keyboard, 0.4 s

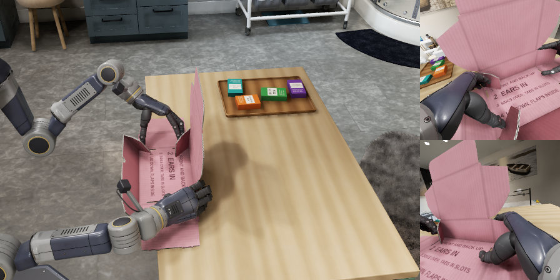R -49 892 947, 18 50 85, 90 -43 6, 62, tips 16 11 124, 20 86 125, 3 88 125, -12 90 122, -27 79 111. L -133 878 1146, 13 90 -41, -99 10 -9, 93, tips 18 7 124, 22 -100 125, 4 -101 125, -12 -102 122, -28 -101 104. Base. Camera 1783, 1 61 79, 100 -1 0

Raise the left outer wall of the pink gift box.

R> z6 thumb -1 -3 0 L> a7 f3 w63 i1 e1 l2 thumb -2 0 0 index -2 0 -1
